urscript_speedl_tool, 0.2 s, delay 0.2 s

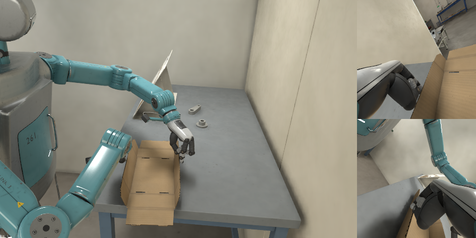R -154 551 851, 13 94 33, -17 -31 94, 0, tips 21 44 80, 17 47 124, 6 44 74. L 42 551 861, 7 97 -23, -74 21 65, 0, tips 21 -44 80, 18 -45 124, 6 -44 74. Base. Camera 618, 2 42 91, 100 -5 0

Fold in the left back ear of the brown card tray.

speedl(in_tool([-0.035, 0.003, -0.041, 0.03, -0.01, 0.32]), a=5) # right
rq_move(255) # right
set_thumb([0.000, 0.000, 0.000]) # right
set_index([0.000, 0.000, 0.000]) # right
set_middle([0.000, 0.000, 0.000]) # right
speedl(in_tool([-0.029, 0.021, -0.056, -0.06, 0.03, 0.03]), a=5) # left
rq_move(255) # left
set_thumb([0.000, 0.000, 0.000]) # left
set_index([0.000, 0.000, 0.000]) # left
set_middle([0.000, 0.000, 0.000]) # left
set_base([0.000, 0.000, 0.00])
